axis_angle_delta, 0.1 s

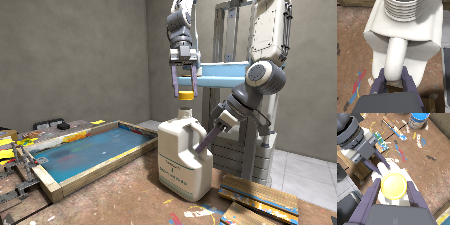R 735 65 315, 29 30 -91, 72 -70 0, 46. L 745 129 164, 11 -56 -82, -98 -18 0, 24. Camera 1149 325 381, -76 -60 -25, -62 79 -1

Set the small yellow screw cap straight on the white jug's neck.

right position: 0.0 0.0 -0.6; gripper: 4.1
left position: 0.0 0.0 0.0; rotation: 0.80 -0.34 -0.50 0.1; gripper: 2.2
